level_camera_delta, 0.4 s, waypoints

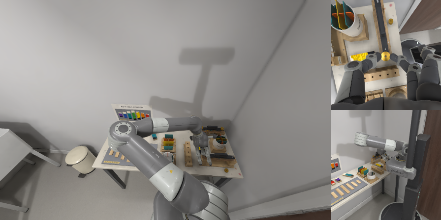R 286 740 391, 44 89 -13, -28 0 -96, 22, tips 0 -24 175, 30 95 176, 0 21 178, -30 95 176. Base. Camera 923, 0 67 74, 100 0 0

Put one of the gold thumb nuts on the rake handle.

R503500499500499500486t500503500i500510495m500495498r500509495 B500500500
